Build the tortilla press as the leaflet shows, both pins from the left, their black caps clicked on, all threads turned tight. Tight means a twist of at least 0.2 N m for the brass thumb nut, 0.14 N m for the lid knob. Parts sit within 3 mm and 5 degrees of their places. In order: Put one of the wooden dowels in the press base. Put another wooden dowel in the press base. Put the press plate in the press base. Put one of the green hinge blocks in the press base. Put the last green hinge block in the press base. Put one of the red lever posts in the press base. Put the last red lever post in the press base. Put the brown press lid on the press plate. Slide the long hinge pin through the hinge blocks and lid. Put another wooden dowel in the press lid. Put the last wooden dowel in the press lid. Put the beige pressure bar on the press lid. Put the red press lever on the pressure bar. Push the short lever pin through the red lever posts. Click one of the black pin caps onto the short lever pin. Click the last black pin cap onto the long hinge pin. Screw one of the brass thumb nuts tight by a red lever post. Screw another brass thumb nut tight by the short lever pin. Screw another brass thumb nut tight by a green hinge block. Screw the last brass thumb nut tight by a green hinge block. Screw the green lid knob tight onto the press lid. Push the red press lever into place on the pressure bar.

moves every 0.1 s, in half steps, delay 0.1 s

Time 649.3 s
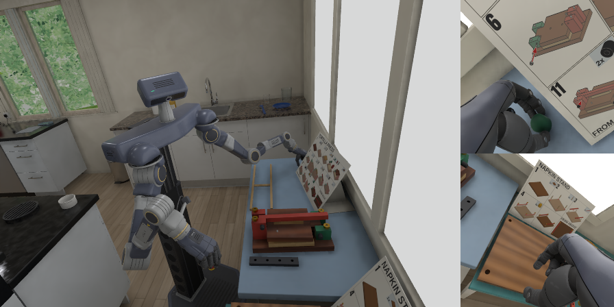C526 R463663391500600500595500470018t515524625i516569625m507544574r490540566l478539559e394672414 L590719622500600500400500506023t515472625i524434625m506434625r490460566l478461560e505668578

Lt500495498i500501499m500501499r500500499
Lt501491498i499503499m500503499r500500497l501500497
L497496500t501488497i499505499m500505498
L497480500m500506498r500500497
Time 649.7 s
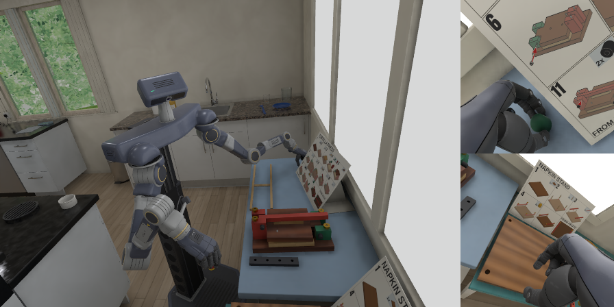C526 R463663391500600500595500470018t515524625i516569625m507544574r490540566l478539559e394672414 L589719622500600500400500506022t515471624i524434625m506434625r490460564l479461558e505668578

L497464500i499506499r500500497l501500497
L499456501m500506498
L497462500i499506498r500500497
L499476499r500500497l500500498
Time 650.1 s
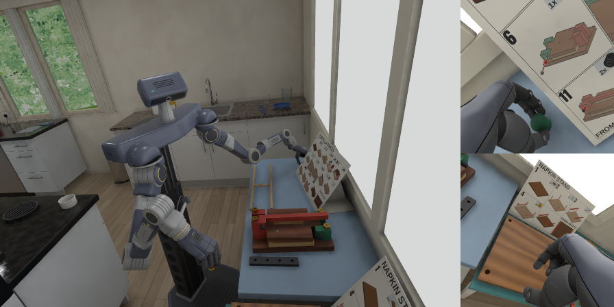C526 R463663391500600500595500470018t515524625i516569625m507544574r490540566l478539559e394672414 L589712622500600501400500506021t515471624i524435626m506435625r490460561l479461555e505667578

hold
hold
Lr500499498l500499498
L497494500
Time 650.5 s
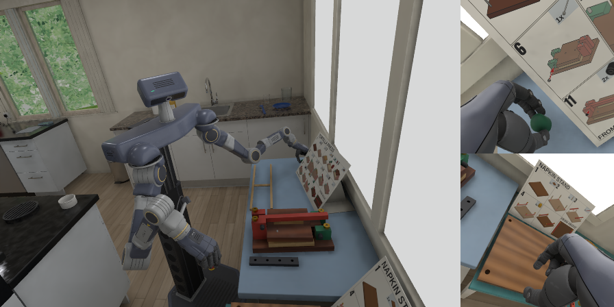C526 R463663391500600500595500470018t515524625i516569625m507544574r490540566l478539559e394672414 L590710622500600500400500506021t515471624i524435625m506435625r490460559l479461553e505667578

L497474500
L497448500r499499499l500499499
L499422501
L496404499
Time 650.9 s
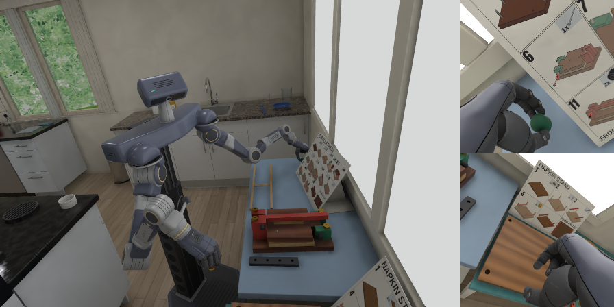C526 R463663392500600500595500470018t515524625i516569625m507544574r490540566l478539559e394672414 L589705622500600500400500506021t515471624i524435625m506435625r490459557l479459551e506667578

L488396489499502501500r500498499l500499500
L478402476499504501500
L459426453500506500500
L443454432500508500500e488532458
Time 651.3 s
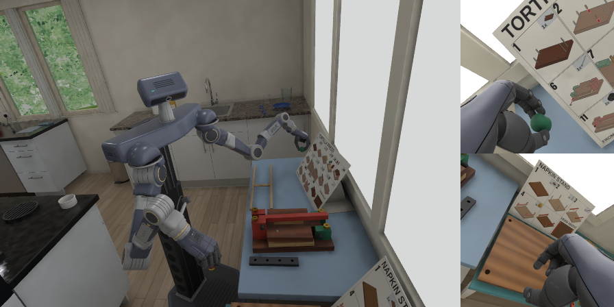C526 R463663392500600500595500470018t515524625i516569625m507544574r490540566l478539559e394672414 L586682619500600500400500508021t515471624i524435625m506435625r490457556l478458551e509664577

L434480421500510500500
L430494417499510501500
L430500417499510501500
L430502417499510501500
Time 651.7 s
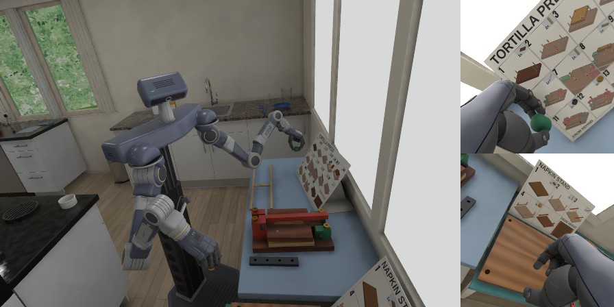C526 R463663391500600500595500470018t515524625i516569625m507544574r490540566l478539559e394672414 L574677604501600501401501514021t515471624i524435625m506435625r490457556l478458551e504672569

L430502417499512501500
L430502417499512501500
L431502415499510501500
L431502415499510501500
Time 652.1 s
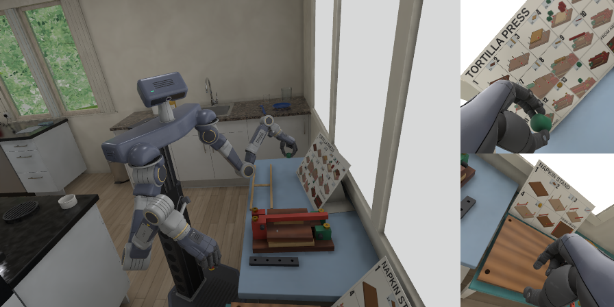C526 R463663391500600500595500470018t515524625i516569625m507544574r490540566l478539559e394672414 L559677586501600501402501522021t515471624i524435625m506435625r490457556l478458551e494681561

L430500417499510501500
L430500417499510501500
L430502417499512501500
L431502415499512501500
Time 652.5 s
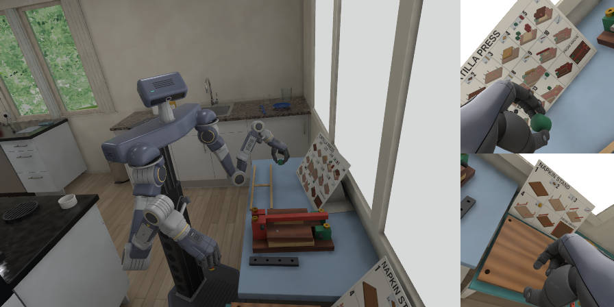C526 R463663391500600500595500470018t515524625i516569625m507544574r490540566l478539559e394672414 L542677565501600501404500530021t515471624i524435625m506435625r490457556l478458551e478688554

L438500414499510501500
L445500409499510501500
L458502405500512500500
L471500400499512499500
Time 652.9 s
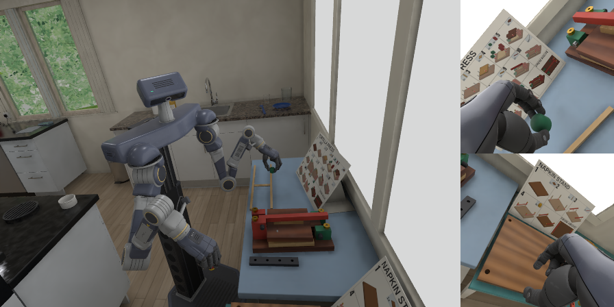C526 R463663391500600500595500470018t515524625i516569625m507544574r490540566l478539559e394672414 L531677548500600501407500536021t515471624i524435625m506435625r490457556l478458551e468690552

L482500397497512500500
L492500396499512501500
L497500395500512500500
L497500395499512499500
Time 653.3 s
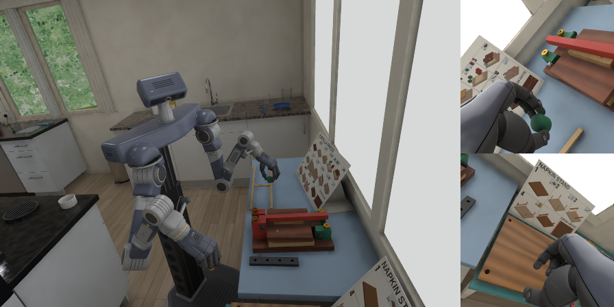C526 R463663391500600500595500470018t515524625i516569625m507544574r490540566l478539559e394672414 L526678523501600501411500545021t515471624i524435625m506435625r490457556l478458551e466691550

L496498394499512499500
L495498395499512501500
L496498397499512501500
L496500397499512499500
